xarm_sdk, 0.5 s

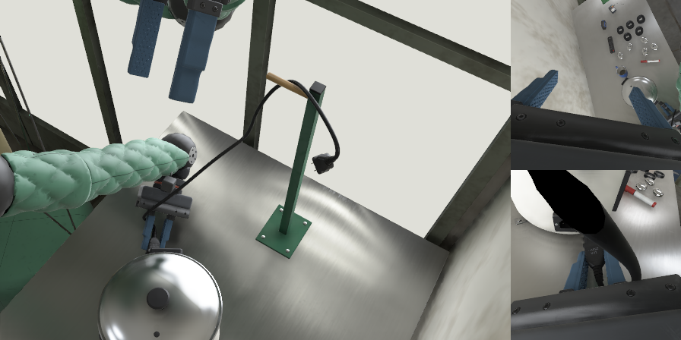R 706 76 896, 42 -79 -44, -71 -59 38, 25. L 882 2 1619, 27 -65 -71, -80 26 -54, 110. Camera 1161 -227 2006, -32 45 -83, 76 65 7
right.set_servo_cartesian([705.8, 76.5, 896.2, 139.2, -54.3, -15.5])
right.set_gripper_position(190)
left.set_servo_cartesian([882.0, 2.4, 1619.4, -142.7, -26.3, -126.8])
left.set_gripper_position(850)

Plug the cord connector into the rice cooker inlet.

right.set_servo_cartesian([737.7, 88.5, 893.5, 172.3, -59.9, -43.7])
right.set_gripper_position(6)
left.set_servo_cartesian([882.1, 2.3, 1619.3, -142.7, -26.4, -126.8])
